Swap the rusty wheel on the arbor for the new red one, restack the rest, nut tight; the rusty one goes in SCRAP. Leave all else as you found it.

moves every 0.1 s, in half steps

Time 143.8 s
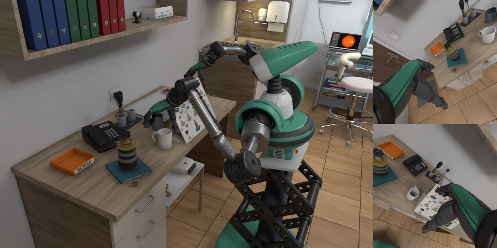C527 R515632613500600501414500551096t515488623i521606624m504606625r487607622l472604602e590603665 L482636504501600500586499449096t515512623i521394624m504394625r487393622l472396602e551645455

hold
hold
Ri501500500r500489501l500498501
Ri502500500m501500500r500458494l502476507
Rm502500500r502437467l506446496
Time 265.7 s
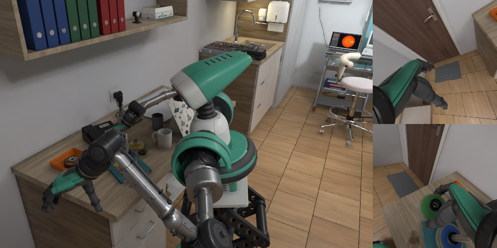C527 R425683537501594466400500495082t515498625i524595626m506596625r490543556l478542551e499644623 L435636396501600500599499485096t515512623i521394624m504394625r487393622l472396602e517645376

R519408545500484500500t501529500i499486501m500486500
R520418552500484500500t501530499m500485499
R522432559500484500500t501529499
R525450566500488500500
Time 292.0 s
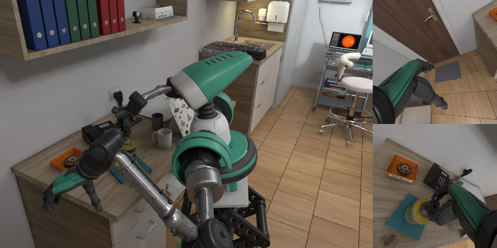C527 R434675562500600500436500577037t514522624i524574625m506574625r490543556l478542551e490637617 L435636396501600500599499485096t515512623i521394624m504394625r487393622l472396602e517645376

R494506503t500498500i500502500m500502500e503488500
R496502504t501498500i500502500m500502500e504486502
R493498504500498500500t501495500i500505500m500505500r500499501l500499501e503484500
R479500503500488500500t502489500i500510500m500510500r500499502e504486502
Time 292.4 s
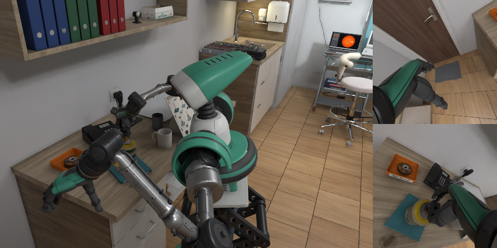C527 R432675563500600500435500576047t513515624i524578625m506578625r490542556l478541551e490634618 L435636396501600500599499485096t515512623i521394624m504394625r487393622l472396602e517645376

R460498501499478501500t503483500i500513500m500513500r500498506l501498505e506492503
R455500504499474501500t504485499r500499504l501499504e507498505
R458500511500474500500t504491499r500499507l501499506
R467498520501474501500
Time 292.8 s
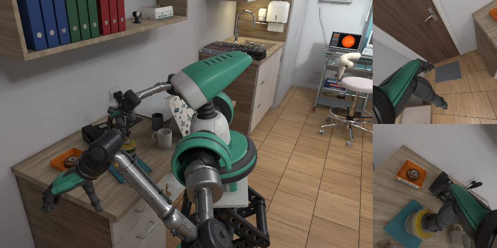C527 R423675564501600500421500562079t519495623i524589625m506589625r490541564l479539557e491633618 L435636396501600500599499485096t515512623i521394624m504394625r487393622l472396602e517645376

R476498527500472503500t499502500r500499503l501499503
R489500532499472501500t496505501r500500501
R501500534500472500500t493507501r500500501l500500501
R516500526500472500500t488507501
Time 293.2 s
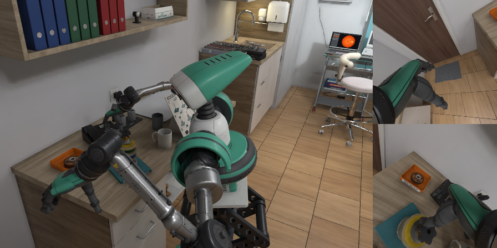C527 R420675569500600500411500545069t531506624i524589625m506589625r490540566l479539559e498634622 L435636395501600500599499485096t515512623i521394624m504394625r487393622l472396602e517644376

R526502517500470500500t484503501
R535506500500468500500t481495500
R538506482500468500500t483487499
R533506465500468500500t489482498
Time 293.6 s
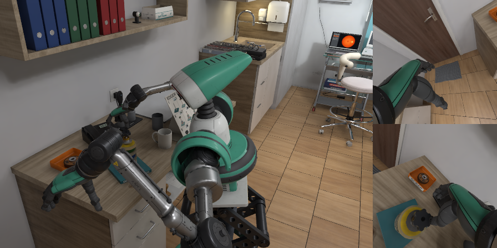C527 R426675569500600500403500525063t506511624i524589625m506589625r490540566l478539560e506636626 L435636397501600500599499485096t515512623i521394624m504394625r487393622l472396602e517645376

R520502454500470500500t497484499
R505502452500472500500t502489499
R492500453499472501500t506494500
R480500461499474501500t509500501
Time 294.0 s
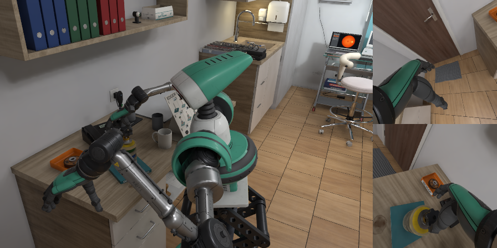C527 R426676559500600500400500503081t503493622i524589625m506589625r490540566l478539560e505636626 L435636396501600500599499485096t515512623i521394624m504394625r487393622l472396602e517645376

R470498468499474501500t513505502
R463498480499472501500t512510502
R462500494500472500500t505512501
R471502510500472500500t500510501
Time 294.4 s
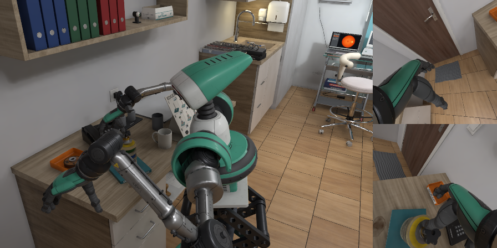C527 R419676556501600500402501483073t520501624i524589625m506589625r490540566l478539560e500637624 L435636395501600500599499485096t515512623i521394624m504394625r487393622l472396602e517645376

R484500521499474501500t497508500
R496498525499476501500t496506500
R507500526500480500500t494503500
R520502525500488500500t493498500
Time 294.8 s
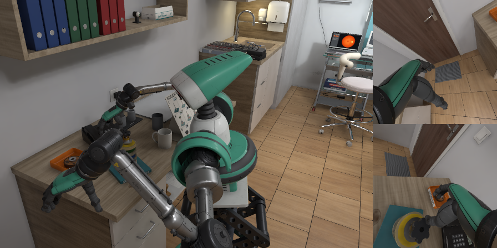C527 R419675561500600500405500467062t518512624i524589625m506589625r490540566l478539560e503637625 L435636396501600500599499485096t515512623i521394624m504394625r487393622l472396602e517644376

R529502520t494495500
R536504510t497491500
R540504496t500489500
R535502482t504487500
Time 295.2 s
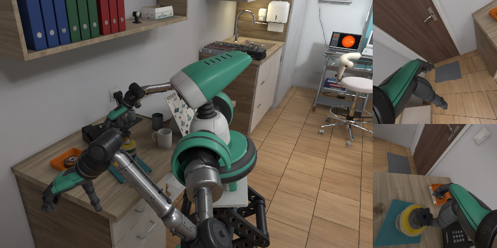C527 R425676563500600500406500466066t505508623i524589625m506589625r490540566l478539560e510638628 L435636396501600500599499485096t515512623i521394624m504394625r487393622l472396602e517645376

R528502469t509489500
R516500461t512494501
R502500458t515499502
R485500463t516505502
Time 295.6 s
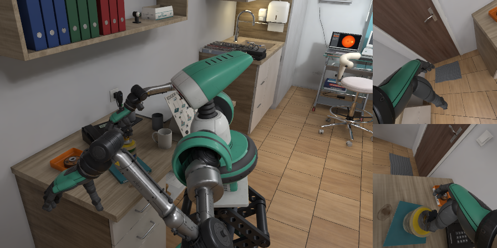C527 R427676556500600500406500466081t515493623i524589625m506589625r490540566l478539560e508638627 L435636396501600500599499485096t515512623i521394624m504394625r487393622l472396602e517644376

R474500472t511510501
R482500486t505512501
R496500496t501511501
hold
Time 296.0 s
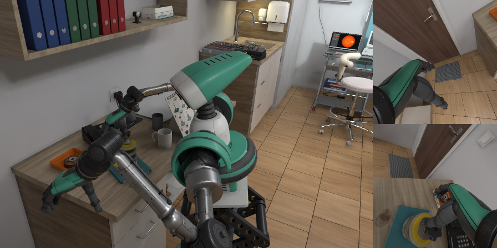C527 R424676553500600500406500466070t523505625i524589625m506589625r490540566l478539560e503638625 L435636396501600500599499485096t515512623i521394624m504394625r487393622l472396602e517645376

Rt497505500
Rt495503500
Rt494502500
R490500501t492501500
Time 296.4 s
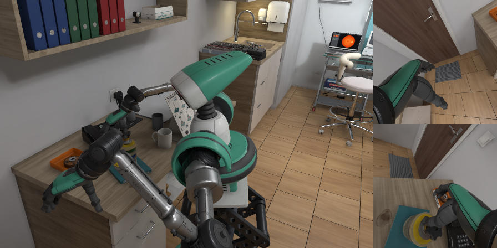C527 R424676553500600500406500467067t521507625i524589625m506589625r490540566l478539560e503638625 L435636396501600500599499485096t515512623i521394624m504394625r487393622l472396602e517645376

R477500505t492500500
R470500511t491500499
R472500523t491499499
R482500530t491497499
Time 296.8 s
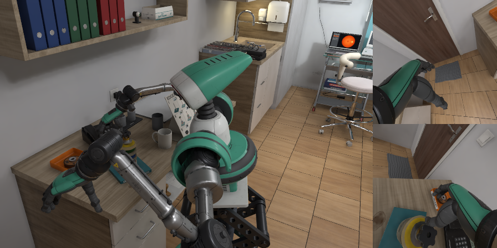C527 R419676555500600500406500467066t516508624i524589625m506589625r490540566l478539560e501638624 L435636396501600500599499485096t515512623i521394624m504394625r487393622l472396602e517645376

R494500535
R507500534t495496500
R519500529t496495500
R528502518t499494500
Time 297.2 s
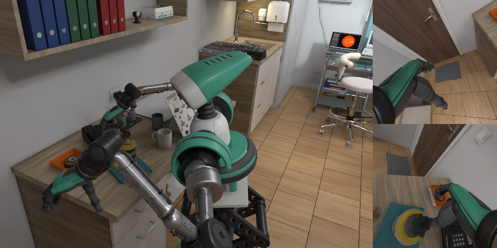C527 R420676562500600500406500467066t509508624i524589625m506589625r490540566l478539560e506639626 L435636396501600500599499485096t515512623i521394624m504394625r487393622l472396602e517645376

R534502507t501493500
R536502494t504493500
R532500482t507493500
R524500470t510495500
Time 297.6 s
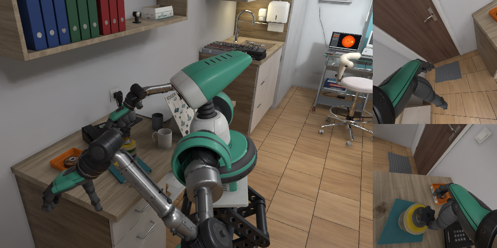C527 R427676561500600500406500466075t506499623i524589625m506589625r490540566l478539560e511639628 L435636396501600500599499485096t515512623i521394624m504394625r487393622l472396602e517645376

R512500462t512499501e485492495
R497498462t513503501
R483498464t512507501
R471498475t506510501
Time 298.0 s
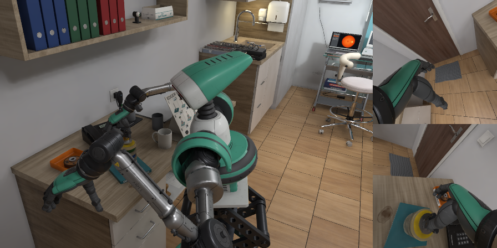C527 R426676554500600500406500466076t520498624i524589625m506589625r490540566l478539560e506638627 L435636396501600500599499485096t515512623i521394624m504394625r487393622l472396602e517645376

R467500487t502510500
R467500500t499509500
R470500514t497507500
R478500526t495505500
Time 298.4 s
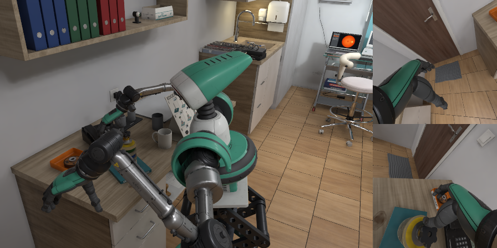C527 R419676555500600500406500467068t522506624i524589625m506589625r490540566l478539560e501638624 L435636396501600500599499485096t515512623i521394624m504394625r487393622l472396602e517645376

R487500531t493503501
R500500533t493501501
R513500532t493498500
R524500524t494496500
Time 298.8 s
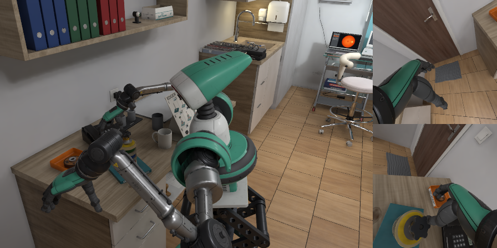C527 R419676562500600500406500467062t514513625i524589625m506589625r490540566l478539560e505638626 L435636396501600500599499485096t515512623i521394624m504394625r487393622l472396602e517645376

R535502514t496493499
R538502500t499490499
R536502486t503489500
R529500473t508489500
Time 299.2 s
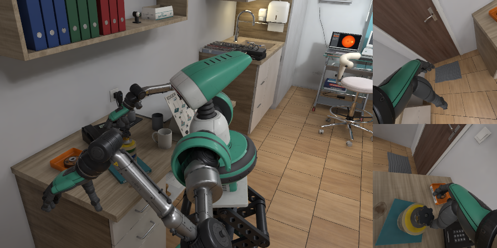C527 R426677562500600500406500466071t505503623i524589625m506589625r490540566l478539560e510639628 L435636396501600500599499485096t515512623i521394624m504394625r487393622l472396602e517645376

R520500463t511493501
R506500459t514499501
R490500460t515504501
R493498466t511508501
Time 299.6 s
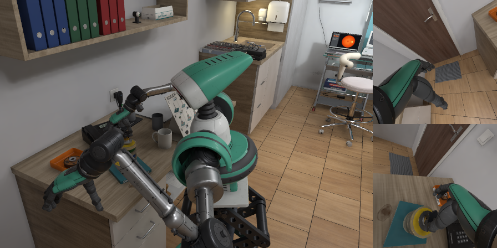C527 R427677556500600500406501466082t511492623i524589625m506589625r490540566l478539560e507639627 L435635396501600500599499485096t515512623i521394624m504394625r487393622l472396602e517645376

R511496468t511512501
R526492490t512515501
R532488538t506512500
R527490556t496502500
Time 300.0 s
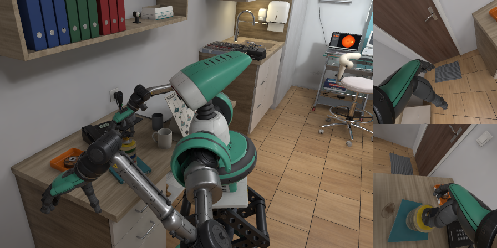C527 R432675559500600500406500467067t522507624i524589625m506589625r490540566l478539560e512638628 L435636395501600500599499485096t515512623i521394624m504394625r487393622l472396602e517645376

R515496535t493498500
hold
R499500499
hold
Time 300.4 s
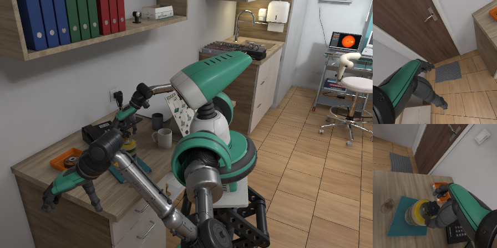C527 R433675561500600500406500466070t515505624i524589625m506589625r490540566l478539560e516639630 L435636396501600500599499485096t515512623i521394624m504394625r487393622l472396602e517645376

hold
hold
hold
hold
hold
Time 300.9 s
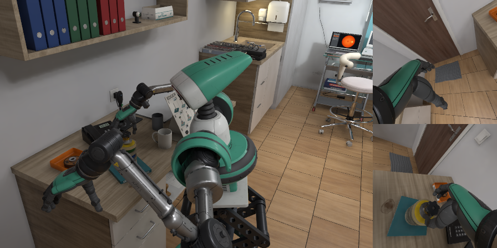C527 R433675561500600500406500467070t515505624i524589625m506589625r490540566l478539560e516638630 L435636396501600500599499485096t515512623i521394624m504394625r487393622l472396602e517645376

hold
R501498501500518500500t500505500i500496500m500497500
R501500501500536500500t500507500i500494500m500495500e487490495
R501500499500542500500i500494500m500495500
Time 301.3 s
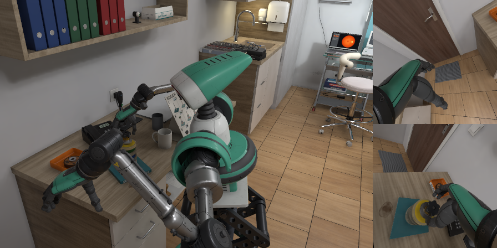C527 R433675561500600499401500483060t515510624i524584625m506586625r490540566l478539560e515638629 L435636396501600500599499485096t515512623i521394624m504394625r487393622l472396602e517645376

R501500499500542500500t500506500i500494500m500495500
R503500500501542499500i500495500m500495500
R501500501501540499500t499504500i500495500m500495500
R500498500501524501500t499504500i500495500m500495500
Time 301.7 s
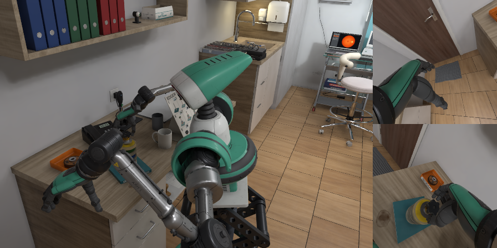C527 R434675561500600500401500513049t515515624i524578625m506580625r490540566l478539560e510637628 L435636396501600500599499485096t515512623i521394624m504394625r487393622l472396602e517645376

R500498500501508501500t500504500i500495500m500495500
Rt500504500i500495500m500495500
R501500499499504499500t500503500i500495500m500495500
R501500499499524499500t500503500i500495500m500495500
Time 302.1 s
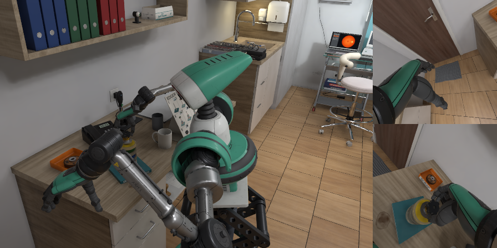C527 R434675561500600499402500518040t515519624i524573625m506574625r490540566l478539560e508637627 L435636396501600500599499485096t515512623i521394624m504394625r487393622l472396602e517645376

R500502500501546499500t501504500i499498500m500498500
R500502500501556499500t502516497i498493498m499492497r500500498l500501498
R501500501500558500500t504529492i498488497m499485495r500500497l501500497
R501500501500558500500t506532491i499486497m499482494r500500497l501501497
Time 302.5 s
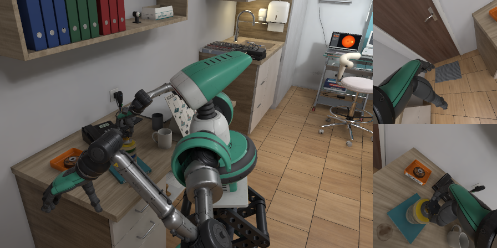C527 R434675561500600499417500556037t511521624i523569625m506575625r490540564l479539557e498636623 L435636396501600500599499485096t515512623i521394624m504394625r487393622l472396602e517645376

R501500499501558499500t508532490i499488497m499480493r500500497l501501497e448476467
R499500499501560499500t510532490m499480493r500500497e451456461
R497498497501560499500t513531491i497487497m500485495r500500497l500500498e459448464
R499498499499560499500t515530491r500501497l500500498e466446463
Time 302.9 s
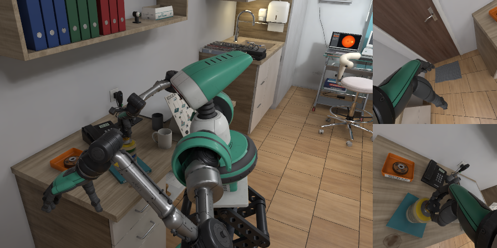C527 R434675561499600500448500586032t506523623i526568625m506573625r490540560l479540554e489628616 L435636396501600500599499485096t515512623i521394624m504394625r487393622l472396602e517644376

R500498500499556499500e472448463
R503500503500536497500t512528490i496488496m500482494r500501497l500501498
Rt508526491i496485495m499477492l500501498
hold
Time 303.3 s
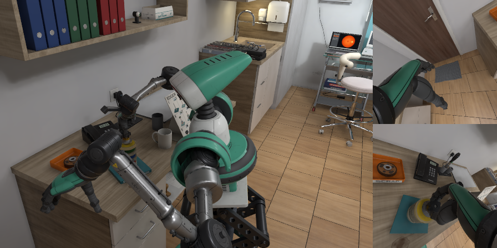C527 R433675561499600500466500594026t512528623i526565624m506573625r490541557l478541552e485622610 L435636396501600500599499485096t515512623i521394624m504394625r487393622l472396602e517644376

Rt511527491r500501499l500501499
R510500502500508500500t512528490i496487496e497490497
R508500500501530499500e490472480 Le499500499
R510500502500550497500e483462467
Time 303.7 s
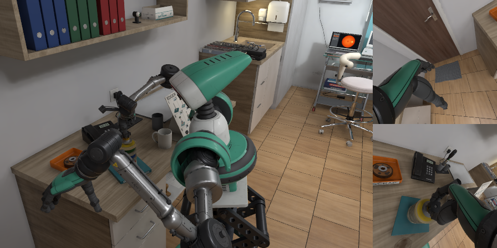C527 R432675561499600500478499598025t508528623i526563624m506573626r490542556l478542551e484619609 L434636396501600500599499485096t515512623i521394624m504394625r487393622l472396602e517644376

R511500500500540497500t516529489m499476491r500501499e488472475
Rt511528490m499479493e495488488
R515500502499508499500
hold
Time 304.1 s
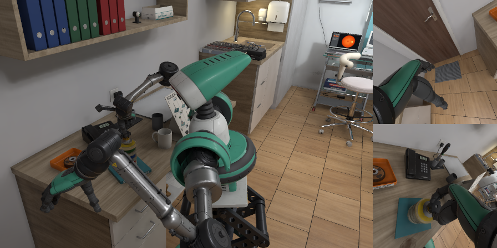C527 R432675561498600501489499599023t504529622i525560624m508574626r490543556l478542551e482615605 L434636396501600500599499485096t515512623i521394624m504394625r487393622l472396602e517644376

Rt510521494i498494498m498484495
Rt504507499i499498500m499494499
Rt500499500i500501500m499500500
Rt500499500i499502500m499501500
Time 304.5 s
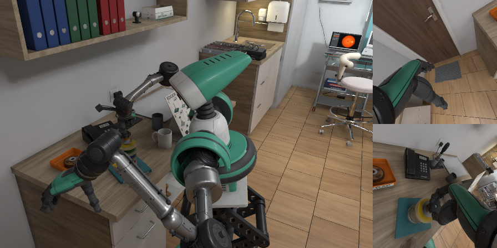C527 R432675561499600501490499599026t504527622i526560624m509576626r490543556l478542551e482615605 L434636396501600500599499485096t515512623i521394624m504394625r487393622l472396602e517644376

Rt500498500i499503500m499501500
Rt500498500i500503500m499501500
Rt502493500i501509500m499503499r500499501l500499501
Rt506488501i500519501m498509499r500499502l500500503
Rt508484502i496528502m498514499r500498506l500499504
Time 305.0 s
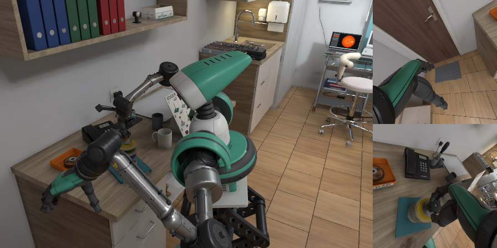C527 R432675560499600500490500600038t506520623i528564623m508583626r490542557l478542552e482615605 L434636395501600500599499485096t515512623i521394624m504394625r487393622l472396602e517644376

Rt507484501i495533500m497518498r500499504l501498506
Rt505490501i494536499m499509500
Rt503495500i494531496m500499500r500498503l500500502
Ri498501500m501494500r500498503l500500502
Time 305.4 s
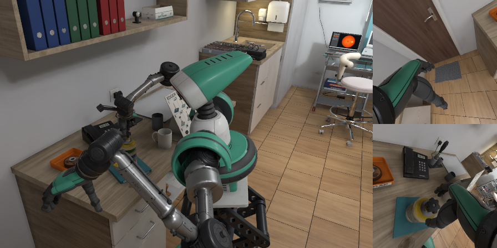C527 R434675562499600500491500600079t514505624i522603622m506596625r490540562l478540558e483615606 L435636396501600500599499485096t515512623i521394624m504394625r487393622l472396602e517644376

Ri501488503m500494500r500499503
R497498497i502486503m500496500
R499482499r500501501l501499501e504484496
R501464501r500501501e513464493
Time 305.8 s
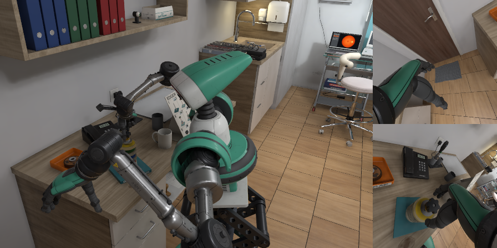C527 R434673561500600500492500600070t515504624i523590625m506590625r490539565l478539560e483614605 L435636396501600500599499485096t515512623i521394624m504394625r487393622l472396602e517644376

R506450503499496501500r500501501e526446493
R508444506499490501500e537444499
R512456510497478503500e543470520
R518474516496470504500e551492540
